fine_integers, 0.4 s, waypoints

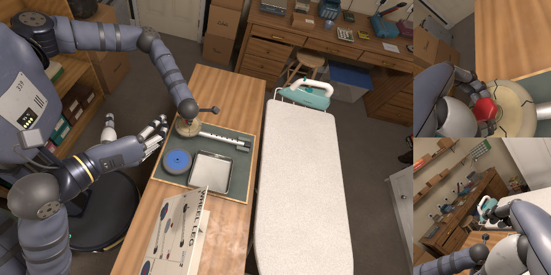R 440 -60 491, -2 96 -27, 100 4 7, 96, tips 15 -12 123, 21 106 124, 4 106 125, -13 107 122, -28 104 102. L 538 251 110, 0 0 -100, 16 -99 0, 29, tips 15 -25 124, 24 -68 125, 6 -70 125, -10 -42 56, -22 -42 51. Camera 576 -346 888, 5 55 -83, 99 8 11
44009,-5997,49067,-13470,-14751,-10980,9600,1494,-1203,12307,2111,10563,12425,395,10632,12533,-1254,10667,12163,-2815,10435,10223,53811,25069,11025,31287,2556,-27,2877,1498,-2515,12406,2394,-6827,12509,585,-6958,12507,-983,-4200,5616,-2185,-4167,5116

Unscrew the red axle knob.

43943,-5947,49090,-13470,-14751,-10982,9600,1492,-1200,12307,2113,10562,12425,393,10631,12533,-1256,10666,12164,-2816,10434,10224,53749,25008,11008,30796,6186,-58,1324,1806,-5730,11194,2205,-5236,12009,604,-5381,11906,-990,-4224,5567,-2132,-4124,5151
